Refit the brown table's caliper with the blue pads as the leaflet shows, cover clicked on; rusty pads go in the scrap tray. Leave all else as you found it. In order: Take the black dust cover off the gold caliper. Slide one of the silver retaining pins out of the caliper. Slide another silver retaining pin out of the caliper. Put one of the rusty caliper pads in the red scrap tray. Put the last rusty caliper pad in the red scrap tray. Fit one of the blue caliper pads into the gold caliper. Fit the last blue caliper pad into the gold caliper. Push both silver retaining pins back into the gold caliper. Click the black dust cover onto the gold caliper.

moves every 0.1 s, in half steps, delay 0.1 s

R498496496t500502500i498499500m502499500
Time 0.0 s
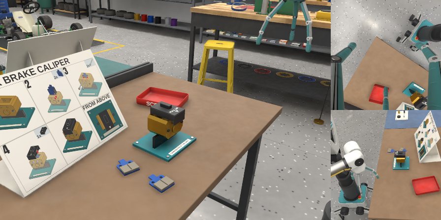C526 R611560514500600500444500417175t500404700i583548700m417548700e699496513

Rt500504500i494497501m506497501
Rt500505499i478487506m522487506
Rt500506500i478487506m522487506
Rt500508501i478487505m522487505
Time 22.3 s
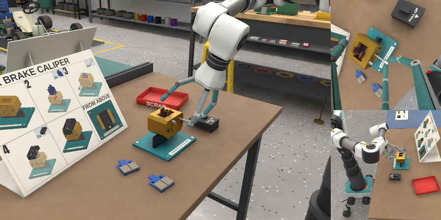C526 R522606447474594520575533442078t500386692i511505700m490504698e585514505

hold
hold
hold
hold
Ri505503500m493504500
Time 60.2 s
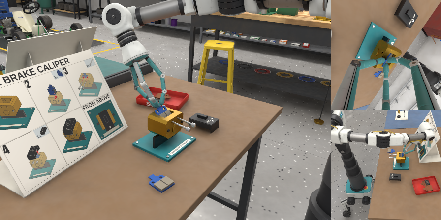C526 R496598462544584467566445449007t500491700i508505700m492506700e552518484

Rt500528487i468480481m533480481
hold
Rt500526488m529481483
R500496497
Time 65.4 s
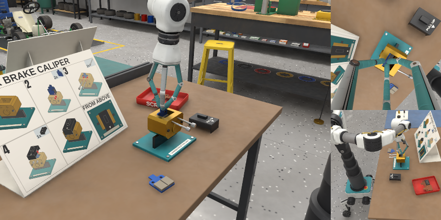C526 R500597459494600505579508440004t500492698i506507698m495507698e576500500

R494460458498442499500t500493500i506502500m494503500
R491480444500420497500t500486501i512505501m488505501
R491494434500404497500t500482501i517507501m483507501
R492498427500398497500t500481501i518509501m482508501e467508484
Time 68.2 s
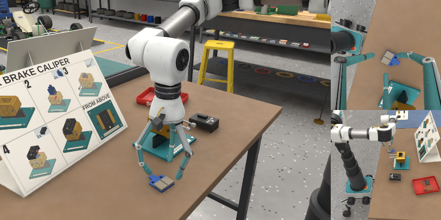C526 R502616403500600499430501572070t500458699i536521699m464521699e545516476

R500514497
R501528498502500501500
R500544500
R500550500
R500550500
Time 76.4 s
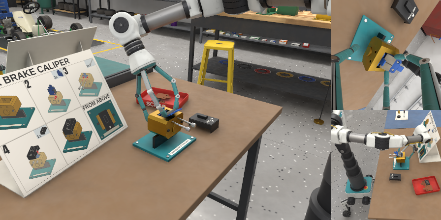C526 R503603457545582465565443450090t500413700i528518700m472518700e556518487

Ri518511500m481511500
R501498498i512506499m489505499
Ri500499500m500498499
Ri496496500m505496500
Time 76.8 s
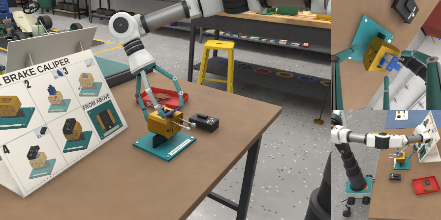C526 R502603457545582465565443450118t500413700i547528699m454528700e556518487

Ri494496500m505496500
hold
Ri498499500
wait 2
R506490495507500508500t500505500i496497500m504497500
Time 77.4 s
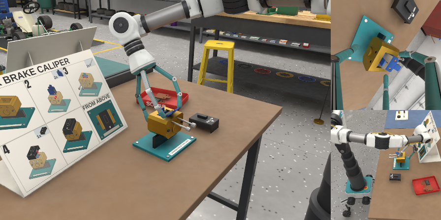C526 R502603457545582465565443450109t500413700i541524699m459524700e556518487

R512480491516500519500t500511500
R519466484528500536500t500512500i496497500m504497500
R528458479539500551500t500511500i496498500m504498500
R536464472550500564500t500512500i496498500m504498500
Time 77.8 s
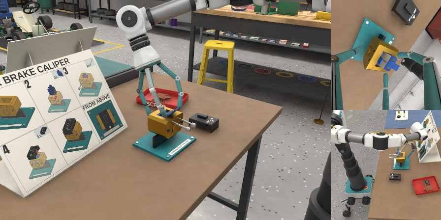C526 R504601456535590474571456445094t500425700i537521700m463521700e561513492

R540478465556500573500t500512500
R543492462558500577500t500511500
R542500459559498578500t500512500
R542504459558498577500t500512500
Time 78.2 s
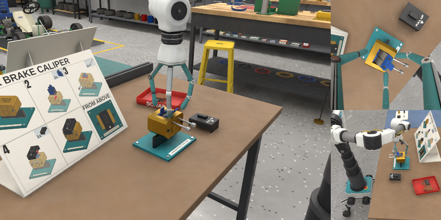C526 R507599455496600505579506439080t500439700i533519700m466519700e576497500

R537508463554498572500t500512500
R526506467544498562500t500512500
R515502476533500546500t500512500
R507500483520500530500t500507499i490494498m511494498
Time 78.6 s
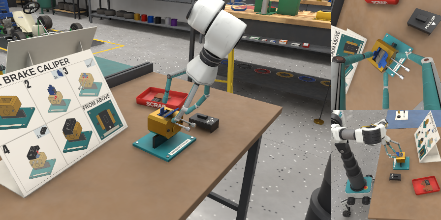C526 R511599451460586531569551448069t500455700i533519700m466519700e574491498

Rt500501500i500499500m501500500e478504489
Rt500501500i502501500
Rm494503501
hold
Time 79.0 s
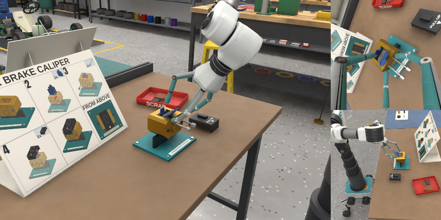C526 R511599451452580537563560451063t500460699i532518699m468519700e569492495

Rt500501500
Rt500505500i496498500m504497500
R502496497
Rt500505500m505498500
Rt500505500i496498500m505498500
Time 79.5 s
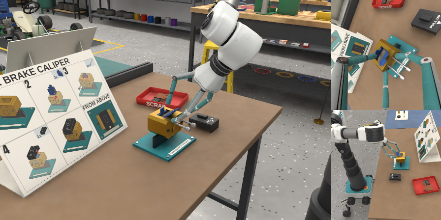C526 R511599451452580537563560451058t500465700i531518699m470517700e568492494

Rt500505500i496498500m505498500
Rt500505500i496498500m505497500
Rt500505500i496498500m505497500
Rt500505500i496498500m504497500
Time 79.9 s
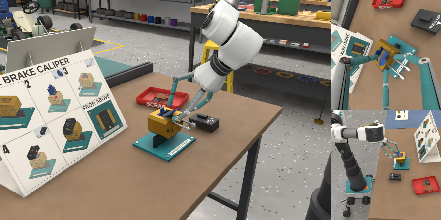C526 R511599451452580537563560451048t500470700i527516699m475515700e569492495

Rt500505500i496498500m504497500
Rt500505500i496498500m504497500
Rt500505500i496498500m505498500
Rt500505500i496498500m505498500
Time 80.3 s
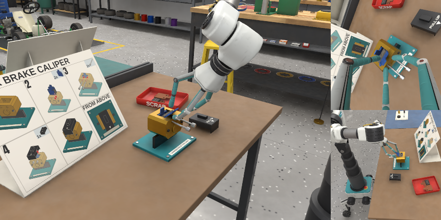C526 R511599451452580537563560451034t500477699i522513699m481511700e569492495

Rt500505500i496498500m505498500
Rt500505500i497498500m504497500
Rt500505500i497498500m504497500
Rt500505500i497498500m504497500
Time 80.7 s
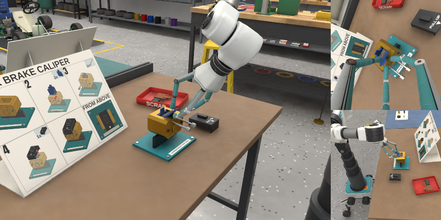C526 R511599451452580537563560451022t500484699i517510699m486508700e569492494

Rt500505500i497498500m505497500
Rt500505500i497498500m505497500
Rt500499500i497498500m505497500
Ri497498501m505497500
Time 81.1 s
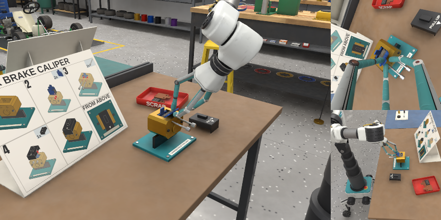C526 R511599451452580537563560451012t500488700i513508699m492505700e569492494

Ri497498501m505497500
Ri496498500
R501494498498500499500i495497500
R502486497496500495500i495497500
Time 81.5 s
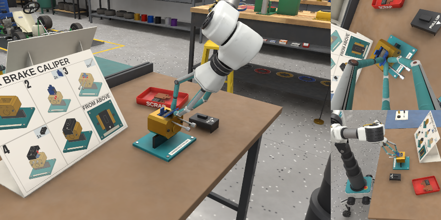C526 R511599451452580537563560451006t500487700i510506700m497502700e569492494

R500478500489500485500i495497500
R492472504478500469500t500502500i498499499m503499499
R482468514466502455500t500511496i487492493m514492493
R470464520454502441500t500521491i475486486m527485485
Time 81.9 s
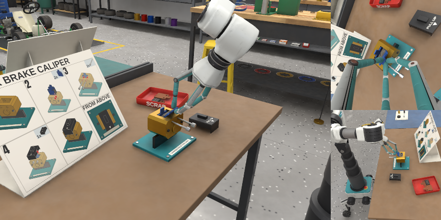C526 R512597451458585533567553449004t500486700i506504701m496502700e572489496

R462464524446500435500t500527487i466481480m535480478
R459470525439500431500
R462478522439500431500t500524490
R464484518441500435500m534480479
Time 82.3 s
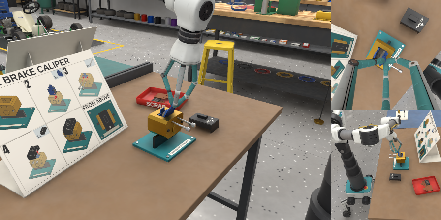C526 R509593453492599510578513439000t500491697i504503699m498502700e578490500

R471488513448500442500
R478490509459500455500
R488492503472500470500
hold
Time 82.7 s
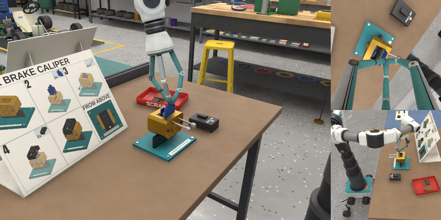C526 R506591455526595481574468442000t500491697i504503699m498502700e569501497

R500496497
hold
hold
hold
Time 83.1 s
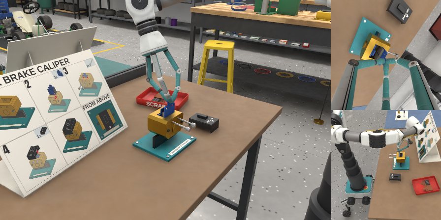C526 R506591455532591475572459444000t500492697i504503699m498502700e567503495

R500500497
R500504497
R500510497
R501512496
R502514497502500504500
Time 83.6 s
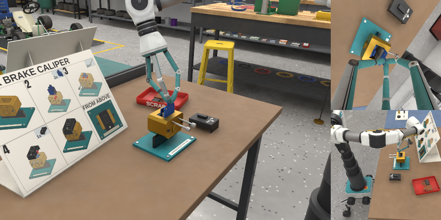C526 R506592455532591475572459444000t500492697i504503699m498502700e566504495

R504512495504500505500
R505512494509500512500
R506510492514500518500
R509510492518500523500
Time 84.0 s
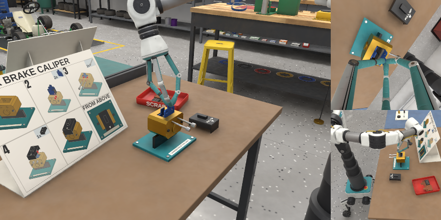C526 R506594455530593477573462443000t500492697i504503699m498502700e567504496

R509510492518500523500e531474515
R506510492516500519500
R505512494513500517500
R503512492509500512500
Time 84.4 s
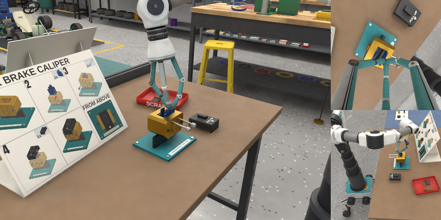C526 R506597455518597486577477440000t500492697i504503699m498502700e572500498

R504512495507500510500
R502510494
R501510496505500506500
R501512496505500506500
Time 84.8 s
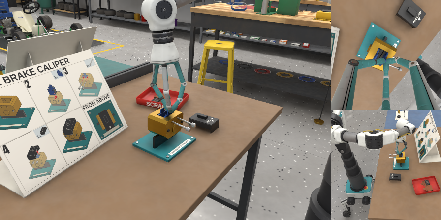C526 R506599454512599490578484439000t500492697i504503699m498502700e573499499

R501514496505500506500
R501510496504500505500
hold
R500498497498500499500
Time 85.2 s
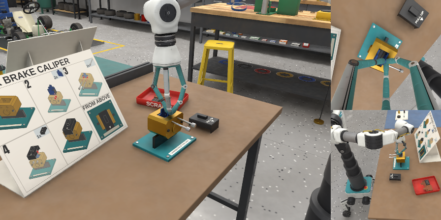C526 R506601454509599493578488439000t500492697i505503698m498502699e574499499

hold
hold
hold
hold
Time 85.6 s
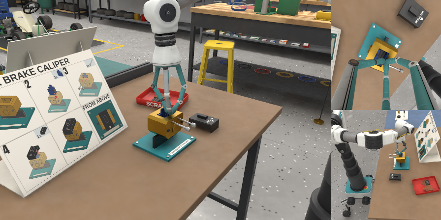C526 R506601454510599492578488439000t500492697i505503699m498502699e574499499

hold
Rt500491500i509505501m493503499
Rt500484504
Rt500482505i509505501m492504500
Rt500482504i506504501m489506502
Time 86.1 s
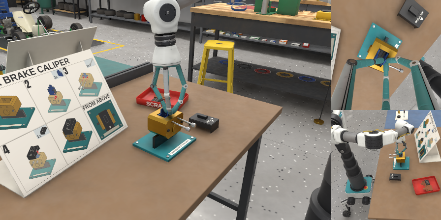C526 R506601454510599492578487439008t500485698i509505699m495503698e574499499

Rt500482503
R497500500501500498500t500482503
Rt500482503
Rt500482503
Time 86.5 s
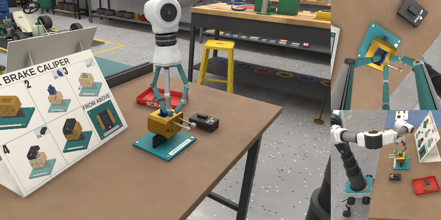C526 R507600454510599492578487439025t500477701i515508700m485509700e574499499

R495502504500500500500t500482503
Rt500482503
R494502505t500482503
Rt500482503
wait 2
R494484505
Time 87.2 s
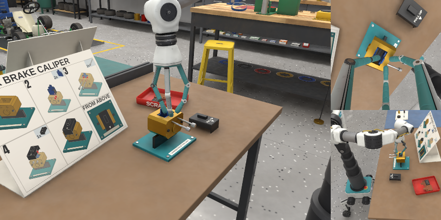C526 R507600453510599492578487439027t500475702i515509700m485509700e573499499

R496462502503500502500
R505442494511500513500t500481502
R523432479521500525500t500481502
R554446453535500540500t500481501
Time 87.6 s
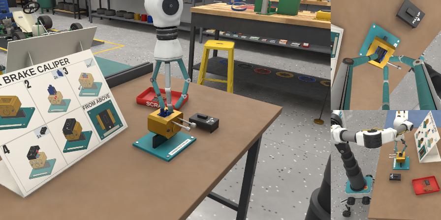C526 R507595454507600495579492439037t500461704i515509700m485509700e575497499

R584470430542500551500t500481500
R599508416539500548500t500481500
R596540417527498537500t500481499e471476479
R571564438516500522500t500481498e453508480
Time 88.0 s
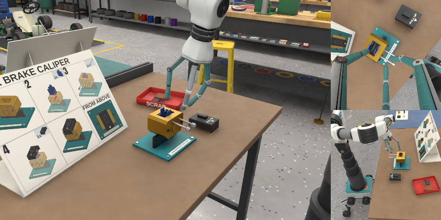C526 R518591445481597516577525441052t500437704i515509700m485509700e580485499

R543572462507500510500t500481497e455530487
R520570483t500481496e464540491
R508562493t500481495
R501542498t500482495
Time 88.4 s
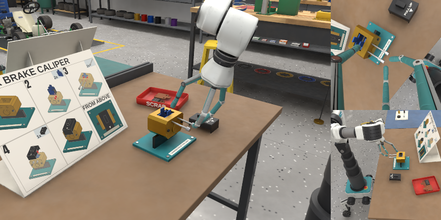C526 R524602440474594520575533442069t500413701i515509700m485509700e572487495

Rt500486496
Rt500489497
Rt500491497
Rt500491497
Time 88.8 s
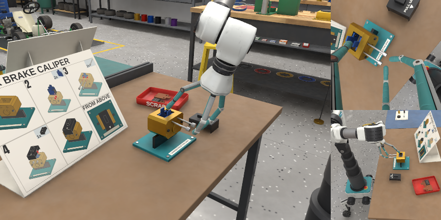C526 R524607440474595520575533442080t500396696i515509700m485509700e570491495

hold
R498498499502500501500
R496496502t500499499
R494496505
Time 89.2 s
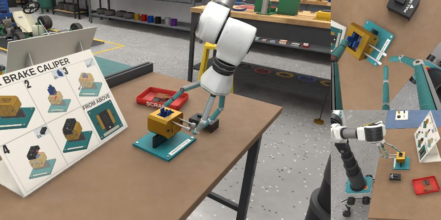C526 R524607440474594521575533442086t500387693i515509700m485509700e570491495

R491496508500500503500
R491496508
R490494507
R488494506
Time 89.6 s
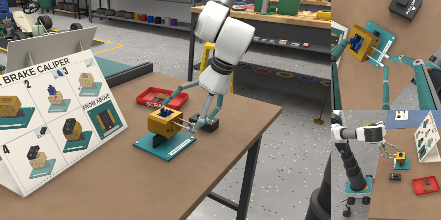C526 R523606442473594521574534442086t500386692i515509700m485509700e571491496

R488492506
R488494506m500499499
R488494506m501498499
R488496506m500499499
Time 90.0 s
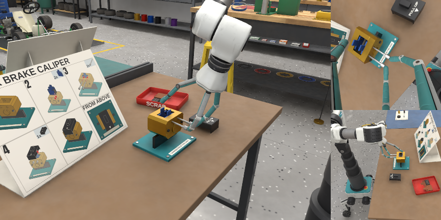C526 R521605443473594521574534442087t500386692i515509700m485509699e572490496

R488496506
R487498508
R488498509m500500501
R488498509e508496503
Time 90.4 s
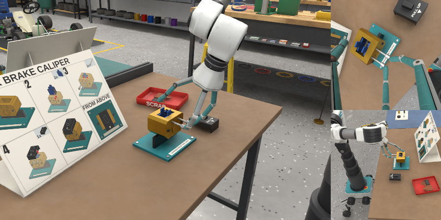C526 R519605444473594521574534442086t500386692i515509700m485508699e572490496

R490498507
R488498506i501500500
R488498506
R488498506
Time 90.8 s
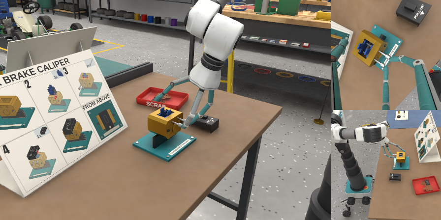C526 R517605446473594521574534442087t500386692i515509700m485509700e573490497

R488498506
R488498506
R490498507
R490498507
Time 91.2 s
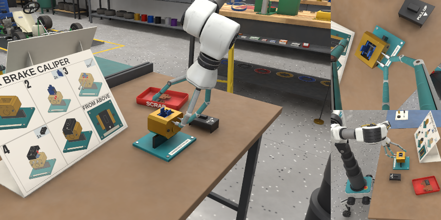C526 R515605447473594521574534442087t500386692i516509700m485509700e573490497

R490498507
R488498506
R488498506
R488498506
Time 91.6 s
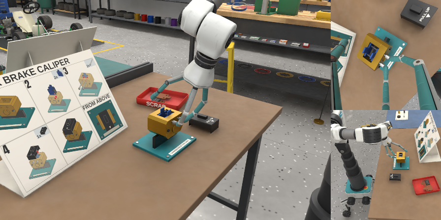C526 R513605449473594521574534442087t500386692i516509700m485509700e574490497

R487498508
R488498506
R492498504m500499499
Ri499496499m500496498
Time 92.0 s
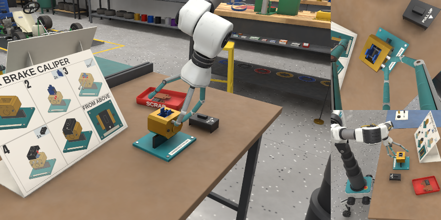C526 R511605450473594521575534442089t500386692i516511700m485511700e574490497

Ri499493499m499493498
Ri499490498m500490498
Ri499488499m500487499
Ri499486499m501486499
R501488496i499486499m502485499
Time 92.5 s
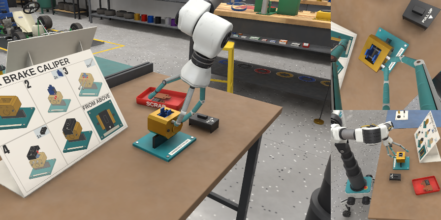C526 R512605450474594520575533442088t500386692i515510699m484510699e574491497

R507474490m503486499e508478499
R510442490502502501500m504488499
R512408491500506500500i497492496m506491497
R518408506495528496500i495500496m509498495
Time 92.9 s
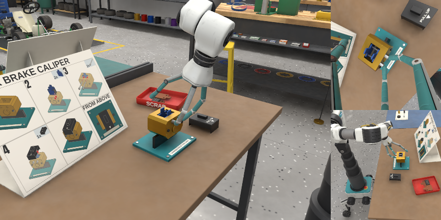C526 R513603449474594520575533442087t500386692i518502700m482503701e574488497

R528436523488554489500i500509500m501509499e542476514
R534468542483578485500i502510502m497510501e538494516
R534488552479590485500m495508503
R535498560477596488500i501503502
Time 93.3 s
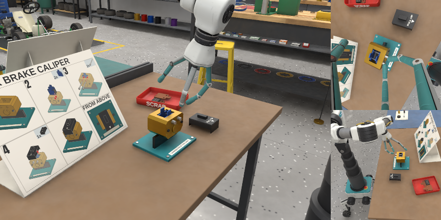C526 R517591452482596521560528425082t500386692i514506698m488505698e580483498

R536504566475596489500
R538506570475598494500
R538510573475598497500e590536536
R540530574479596502500e592540533
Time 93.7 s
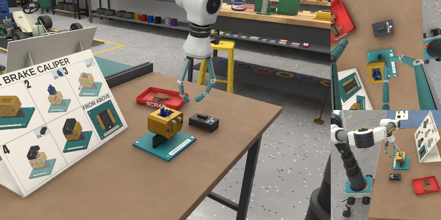C526 R523592462498599513514513402086t500386692i515509700m485509700e590487504

R543556574482594504500e590546529
R540584567488584503500
R534600555493572502500
R526592539497554500500e534570515
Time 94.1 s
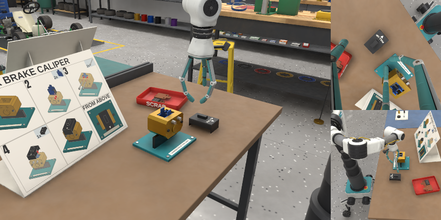C526 R530600474501600502462502407086t500386692i515508700m485509700e604494509

R518574526500536500500
R512544514502522501500
hold
R503506500
